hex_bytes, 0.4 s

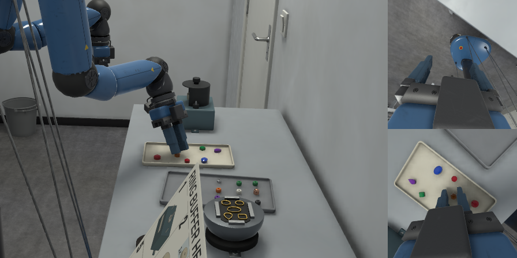R -11 593 1325, 35 89 -30, -66 0 -75, 24. L -275 504 1609, 0 100 0, 35 0 -94, 94. Base. Camera 1486, 2 37 93, 100 -5 0

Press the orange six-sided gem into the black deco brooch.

7D87FD84E7E77F87F2BE4800800800800800800000800800800
